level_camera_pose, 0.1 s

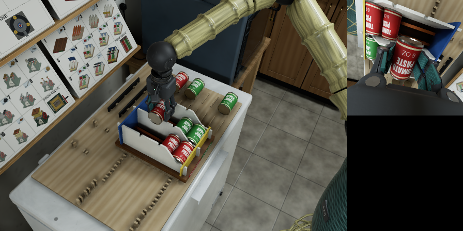R -10 848 770, 1 100 1, -86 0 51, 53. Camera 1884, 3 75 66, 100 -4 0
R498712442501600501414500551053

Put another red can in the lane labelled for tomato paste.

R491712436500600501414500551043
